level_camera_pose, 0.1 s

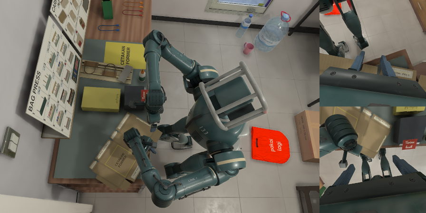R 80 1016 384, 0 100 0, -18 0 98, 110. L 104 1226 249, 50 82 -29, -49 0 -87, 46. Base. Camera 1259, 11 91 40, 99 -12 0
R520754346500600500482500598110 L526807312550582471451500413046 B500500500

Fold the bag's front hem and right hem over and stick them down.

L527804312
